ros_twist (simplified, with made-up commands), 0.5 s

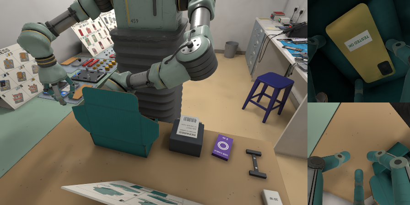R 425 -251 176, 1 0 -100, -17 99 0, 36, tips 0 -26 146, 22 13 147, -22 13 146. L 396 -3 20, 0 0 -100, 100 0 0, 116, tips 0 61 147, 63 -35 146, -56 -32 147. Base. Camera 826 277 555, -75 -26 -61, -30 95 -4

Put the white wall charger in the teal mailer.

right_twist: {linear: {x: -0.001, y: 0.000, z: 0.000}, angular: {x: 0.00, y: 0.00, z: 0.00}}
right_gripper: {position: 0.036}
right_thumb: {thumb_x: 0.000, thumb_y: 0.000, thumb_z: 0.000}
right_index: {index_x: 0.000, index_y: 0.000, index_z: 0.000}
right_middle: {middle_x: 0.000, middle_y: 0.000, middle_z: 0.000}
left_twist: {linear: {x: -0.001, y: -0.001, z: 0.148}, angular: {x: 0.00, y: 0.00, z: 0.00}}
left_gripper: {position: 0.108}
left_thumb: {thumb_x: 0.000, thumb_y: 0.016, thumb_z: -0.001}
left_index: {index_x: 0.006, index_y: -0.003, index_z: -0.004}
left_middle: {middle_x: -0.015, middle_y: -0.007, middle_z: -0.002}
cmd_vel: {linear: {x: 0.000, y: 0.000}, angular: {z: 0.000}}
